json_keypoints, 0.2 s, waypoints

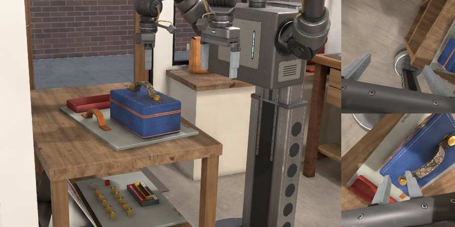R 447 -127 218, 0 0 -100, 58 81 0, 31. L 505 311 292, 0 0 -100, 0 -100 0, 110. Base. Camera 1415 1323 586, -57 -77 -30, -81 59 2
{"right": {"points": [447.3, -127.1, 337.7, 432.4, -147.3, 217.6, 462.1, -105.8, 217.8]}, "left": {"points": [505.1, 311.0, 411.7, 505.1, 245.9, 291.8, 505.1, 375.9, 291.7]}, "base": [0.0, 0.0, 0.000]}

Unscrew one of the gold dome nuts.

{"right": {"points": [457.8, -134.1, 337.5, 434.9, -144.6, 217.5, 481.0, -122.6, 217.6]}, "left": {"points": [505.0, 310.8, 411.5, 505.0, 245.8, 291.6, 505.0, 375.8, 291.5]}}
